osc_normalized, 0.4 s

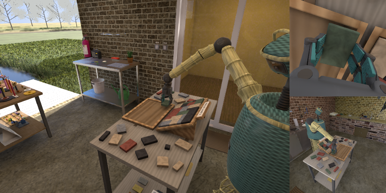R 714 -495 71, 0 0 -100, -99 11 0, 65. Base. Camera 318 775 756, 40 -81 -43, -90 -43 -1

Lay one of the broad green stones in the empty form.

[-0.009, 0.009, -0.041, 0.000, 0.000, 0.000, 0.02, 0.000, 0.000, 0.000]
